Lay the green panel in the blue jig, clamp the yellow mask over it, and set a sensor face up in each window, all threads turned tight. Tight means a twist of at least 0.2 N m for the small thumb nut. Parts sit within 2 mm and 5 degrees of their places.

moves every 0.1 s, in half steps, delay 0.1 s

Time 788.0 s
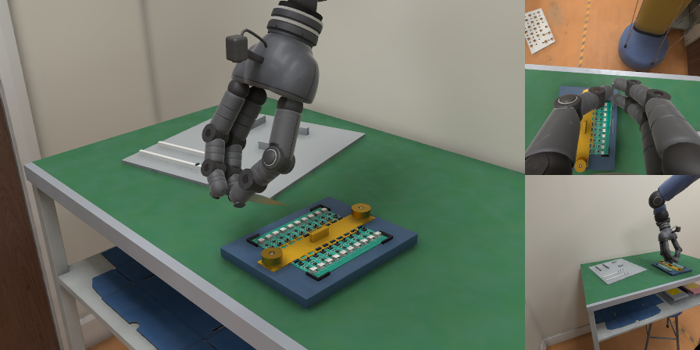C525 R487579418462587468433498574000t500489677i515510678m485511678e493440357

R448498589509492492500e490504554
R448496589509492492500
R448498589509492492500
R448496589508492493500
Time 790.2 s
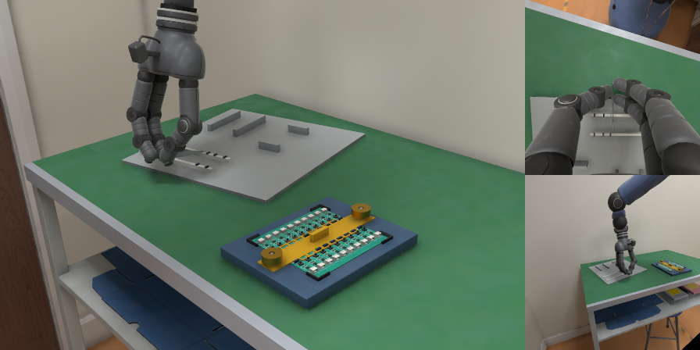C525 R457589472481596479420497560000t500489677i515510678m485511678e483448396

R500502504
R499504503
R498504501
R498502501
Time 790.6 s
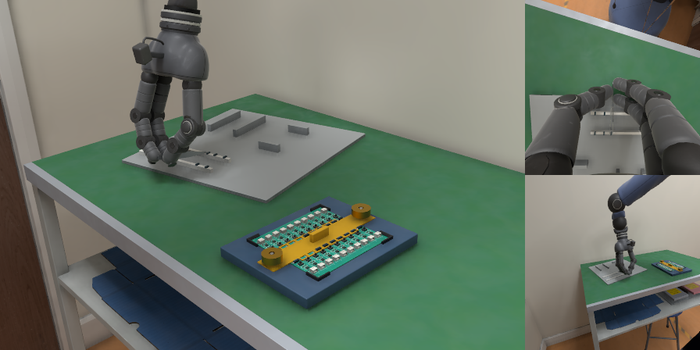C525 R458590473481596479420497560000t500489677i515510678m485511678e483449397

hold
hold
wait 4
R497500499
hold
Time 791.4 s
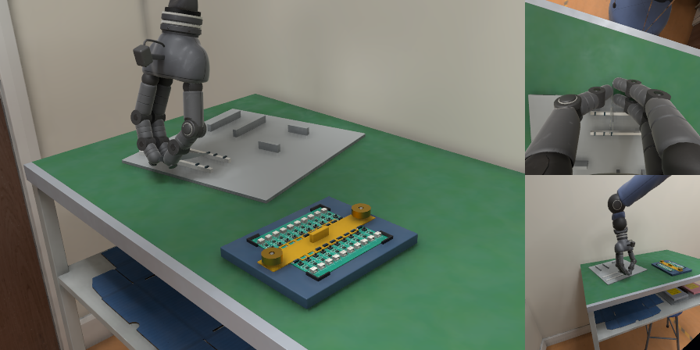C525 R458591473481596479420497560000t500489677i515510678m485511678e483449397

R497500499
hold
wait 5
Rt500508497i500493497m500493497
Rt500513494i500489495m500489495
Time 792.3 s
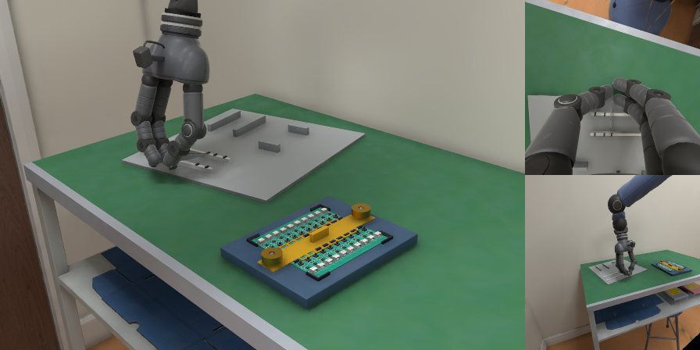C525 R458591473481596479420497560000t500489677i515510678m485511678e483449397

Rt500515493i500487494m500487494
hold
Rm500488495
hold
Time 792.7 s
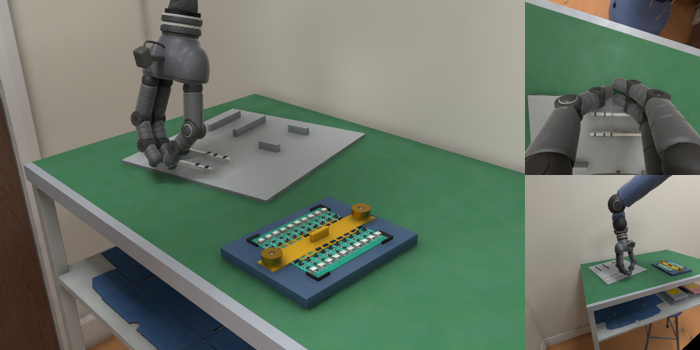C525 R458591473481596479420497560000t500490677i515509678m485510677e483449397

hold
R497496502
R497492502
R497484499
R499466498
R501446495e497464488
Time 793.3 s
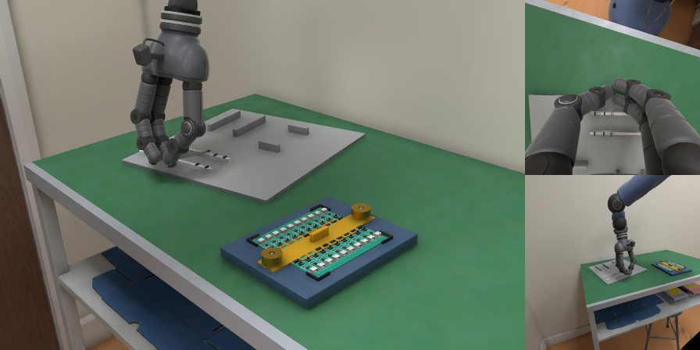C525 R458590473481596479420497560000t500490677i515509678m485510677e483449397

R512434472497504502500e503456470
R523438445495506503500e511460452
R535460422492508507500e521478437
R542484409491510508500e525496432
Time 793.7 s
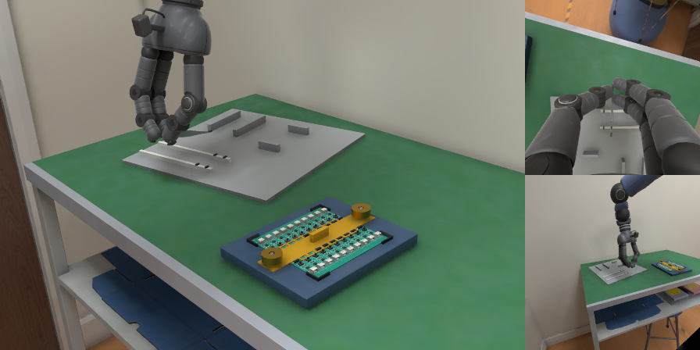C525 R461578467479595478421497562000t500490677i515509678m485510677e484440390

R546496404491510508500e525502432
R546498404491510508500e522502434
R543498403491508508500e518500436
R543498403491508508500e517502437
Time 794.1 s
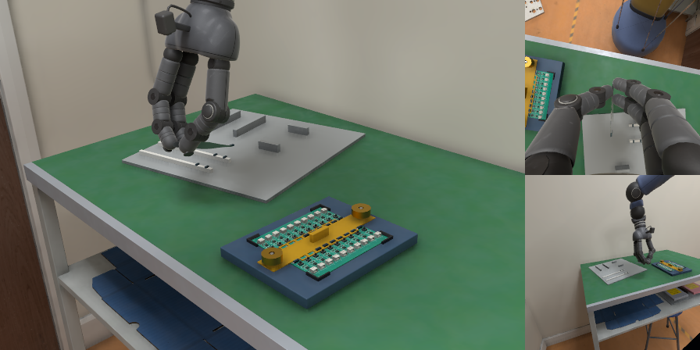C525 R470576447472593474426497567000t500490677i515509678m485510677e489438374

R543498403491510508500e515502438
R545498402490510506500
R545498402491510508500
R544498405491508508500
